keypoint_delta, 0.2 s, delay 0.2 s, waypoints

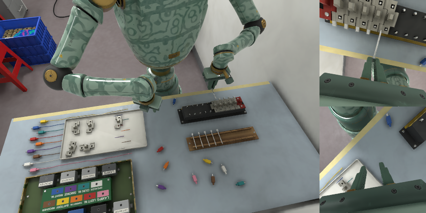R -46 677 421, 7 98 21, 94 1 -34, 34. L 258 698 561, 0 100 -1, -98 0 -17, 8. Base. Camera 769, 0 84 54, 100 0 0

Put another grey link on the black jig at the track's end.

R390503498564499505508498443 L498522509507501502491501500 B500500500
